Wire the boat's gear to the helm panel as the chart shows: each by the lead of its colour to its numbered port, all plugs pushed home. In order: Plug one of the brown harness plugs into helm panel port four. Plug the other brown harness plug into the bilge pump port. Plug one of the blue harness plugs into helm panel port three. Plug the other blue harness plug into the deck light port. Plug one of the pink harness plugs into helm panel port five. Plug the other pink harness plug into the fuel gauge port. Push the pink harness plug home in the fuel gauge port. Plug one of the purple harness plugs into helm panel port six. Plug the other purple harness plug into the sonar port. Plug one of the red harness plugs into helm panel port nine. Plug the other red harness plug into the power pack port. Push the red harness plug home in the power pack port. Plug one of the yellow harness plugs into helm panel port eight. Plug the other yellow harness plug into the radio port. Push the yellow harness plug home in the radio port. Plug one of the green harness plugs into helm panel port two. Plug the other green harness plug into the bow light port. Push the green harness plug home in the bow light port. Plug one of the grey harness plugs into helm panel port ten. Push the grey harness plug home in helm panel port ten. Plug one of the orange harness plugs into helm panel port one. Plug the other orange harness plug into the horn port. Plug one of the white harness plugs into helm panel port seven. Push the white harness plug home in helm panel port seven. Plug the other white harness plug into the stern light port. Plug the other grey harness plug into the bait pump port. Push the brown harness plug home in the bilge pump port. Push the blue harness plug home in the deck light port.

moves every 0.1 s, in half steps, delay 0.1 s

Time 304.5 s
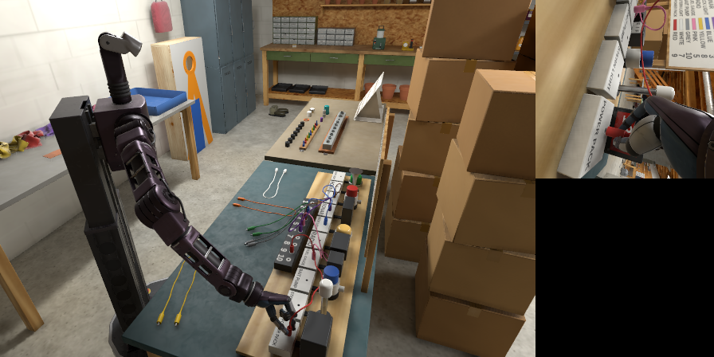C530 R513694388541565436587493549001t513530604i514550606m505536559r491534553l482533548e431617420

Rm500500497r500500498l501500498
Rr500500498
Rm500500497r500500498l500500498
R499498504499500502500
Rm500500498r500500498l500500498
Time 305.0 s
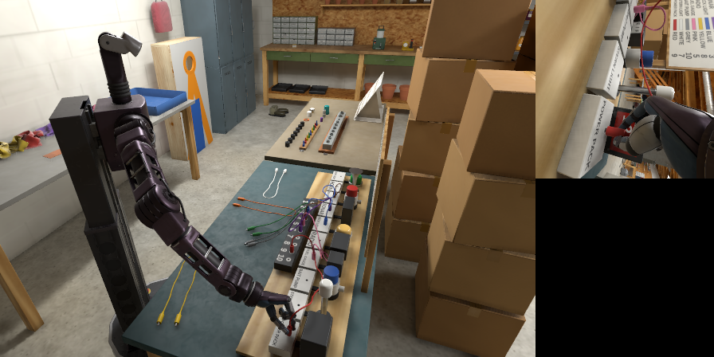C530 R513694388541565436587494549000t513530604i515550606m505536555r492533551l482533545e431617420

hold
Rm500501498r500501498l500501498
R498500503t503524489i503476488l500501499
R495502504t503526488i504474487
R493504503r500501499l500501499
R493508503i505474487
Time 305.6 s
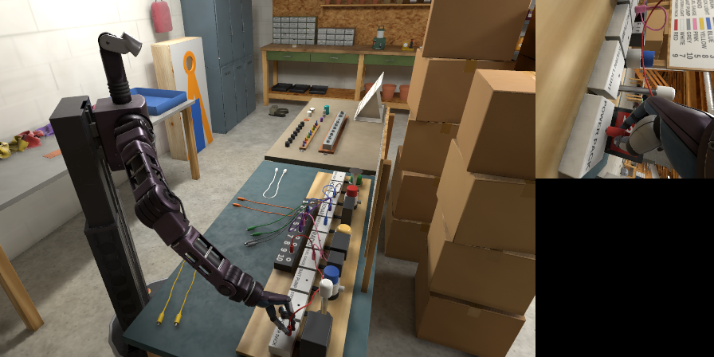C530 R512694388541565436587494549000t512531604i513550606m505537553r492534548l482534543e431617420

R494512501t504526488r500501499
R494516501r500501499
R493516500
R493516503
R493512503
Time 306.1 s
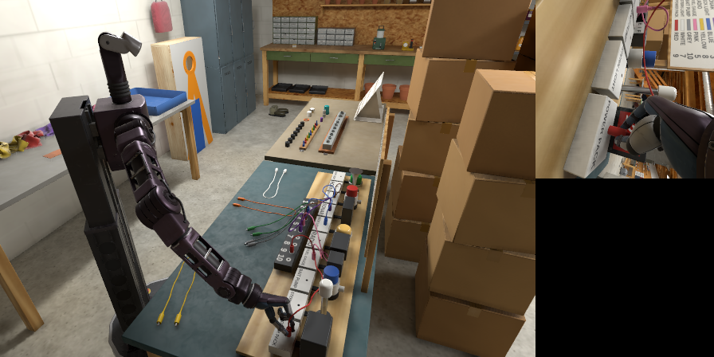C530 R512695388542564436587493549000t511532604i513551606m505537553r492536547l482535543e431619421

R493512503
hold
hold
R499504504t504521490i505475488l500500501
R503498510t503508497i503487495m500500502r500500503l501499502
R503496510t502492500i500502499m500499505r500498507l501499504
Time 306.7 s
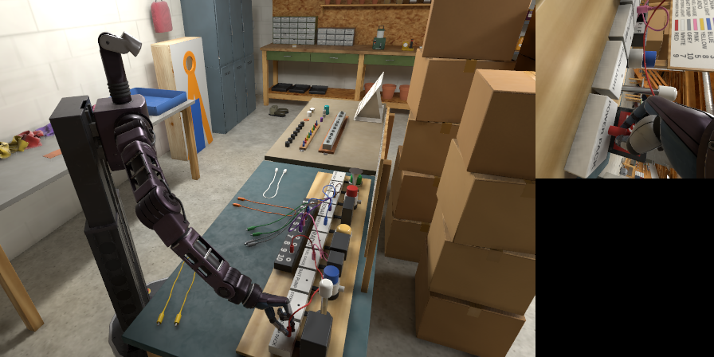C530 R512695388541565436587494549000t511532604i513551606m505537553r492536548l482534543e431619421

Rt501488501i499508500m500499508l501498506
Rt501488500i499509500r500499503l500499505
Rm500500504r500500502
Rt500497500i500502500r500500502
Rm500500501l500500501
